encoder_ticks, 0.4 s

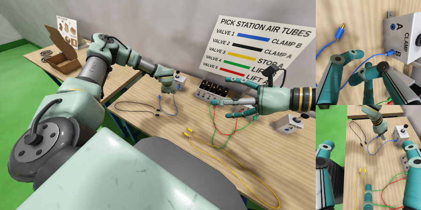R joints 59 34 -35 122 -116 95 -97, 436 -30 317, 9 81 -58, 83 -38 -40, 142, tips 0 -82 147, 71 41 147, -71 41 147. L joints 96 42 -121 103 -144 67 83, 593 267 80, 48 10 -87, 80 37 48, 29, tips 0 -29 102, 17 -9 146, -17 -9 146. Torso joints 431. Base. Head 33 52. Camera 90 41 610, 52 33 -79, 54 -84 0
2725,2437,1653,3437,731,3131,944,142,0,-82,147,71,41,147,-71,41,147,3137,2526,667,3223,407,2814,2988,29,0,-29,102,17,-9,146,-17,-9,146,431,0,0,2048,2419,2638

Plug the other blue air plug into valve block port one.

2716,2438,1651,3439,728,3126,941,142,0,-82,147,71,41,147,-71,41,147,3123,2513,643,3254,364,2973,3141,29,0,-29,102,17,-9,147,-17,-9,146,437,0,0,2048,2419,2638
